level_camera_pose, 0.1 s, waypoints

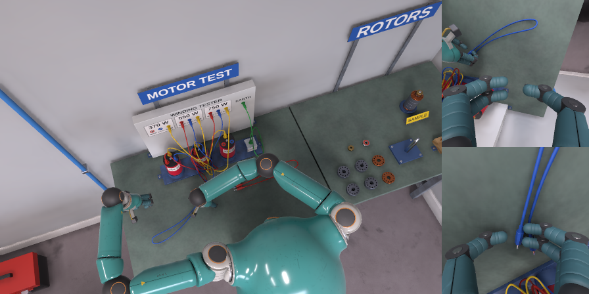R -157 1545 460, 0 97 23, -91 -9 40, 22, tips 0 -20 129, 12 20 131, -12 17 130. L -388 1355 387, 16 98 15, -93 20 -30, 21, tips 0 20 129, 12 -19 130, -12 -19 130. Base. Camera 1548, -5 90 43, 100 5 0
R461886365500597523409491540022t500500500i500500500m500500500 L403839347516598515407520470021t500500500i500500500m500500500 B500500500

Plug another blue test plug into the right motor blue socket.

R463887364501597523409491541022t500499500i500499500m500502502 L403839347516597516407521470022t500501500
